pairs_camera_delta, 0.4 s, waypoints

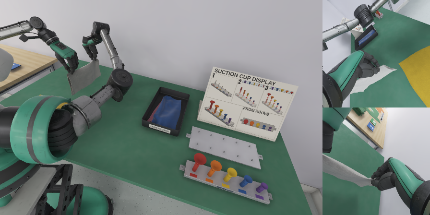R -411 -299 933, -7 64 77, -90 -38 23, 0, tips 15 33 125, 22 46 124, 4 44 124, -13 47 121, -28 49 109. L -467 -186 790, -10 74 67, -95 -26 15, 0, tips 16 -49 124, 21 -63 125, 5 -46 125, -12 -49 121, -28 -52 110. Base. Camera 619, 11 -74 -67

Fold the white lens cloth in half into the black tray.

R: position x=+0 y=+0 z=+0 thumb thumb_x=+1 thumb_y=+8 thumb_z=-2 index index_x=-1 index_y=-4 index_z=-2 middle middle_x=+0 middle_y=+0 middle_z=+0 ring ring_x=+0 ring_y=+0 ring_z=+0 little little_x=+0 little_y=+0 little_z=+0 | L: position x=+0 y=+0 z=+0 thumb thumb_x=+0 thumb_y=-14 thumb_z=-6 index index_x=+0 index_y=+6 index_z=-2 middle middle_x=+0 middle_y=+4 middle_z=-2 ring ring_x=+0 ring_y=-1 ring_z=+0 | base forward=+0 left=+0 turn_left=+0.0
